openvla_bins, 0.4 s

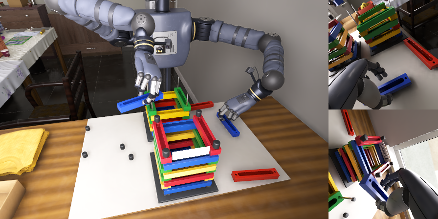R -64 -37 579, -34 86 38, 54 51 -67, 22, tips 14 28 124, 24 66 125, 7 66 125, -10 43 56, -22 42 51. L 279 29 800, -5 66 75, 96 -17 21, 41, tips 15 -18 124, 24 -75 126, 7 -74 125, -10 -40 66, -21 -40 59. Base. Camera 564, 0 -79 -61

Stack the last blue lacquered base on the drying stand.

184 104 162 127 171 163 20 128 128 128 128 128 128 128 128 128 128 128 128 128 128 128 128 128 128 128 128 128 110 128 128 128 128 128 128 128 128 128 128 128 128 128 128 128 128 128 128
